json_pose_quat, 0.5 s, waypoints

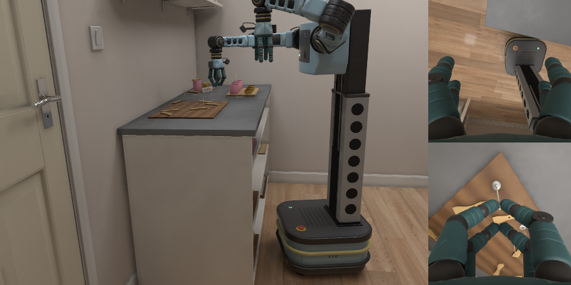R 522 -269 937, 0 0 -100, -64 77 0, 1, tips 18 -9 131, 19 8 132, -19 7 131, -19 -8 131. L 349 290 1095, 0 0 -100, 0 -100 0, 112, tips 19 66 131, 19 -66 131, -19 -66 131, -19 66 131. Base. Camera 563 1752 1171, -1 -96 -27, -100 2 -4
{"right": {"position": [0.522, -0.269, 0.937], "rotation": [0.001, 0.340, -0.940, 0.000], "gripper": 0.001, "thumb": [0.018, -0.009, 0.131], "index": [0.019, 0.008, 0.132], "middle": [-0.019, 0.007, 0.131], "ring": [-0.019, -0.008, 0.131]}, "left": {"position": [0.349, 0.290, 1.095], "rotation": [0.000, 1.000, 0.000, -0.001], "gripper": 0.112, "thumb": [0.019, 0.066, 0.131], "index": [0.019, -0.066, 0.131], "middle": [-0.019, -0.066, 0.131], "ring": [-0.019, 0.066, 0.131]}, "base": [0.000, 0.000, 0.000]}

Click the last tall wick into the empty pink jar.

{"right": {"position": [0.517, -0.281, 1.025], "gripper": 0.000, "thumb": [0.018, -0.006, 0.131], "index": [0.019, 0.003, 0.131], "middle": [-0.019, 0.006, 0.131], "ring": [-0.019, -0.008, 0.130]}}
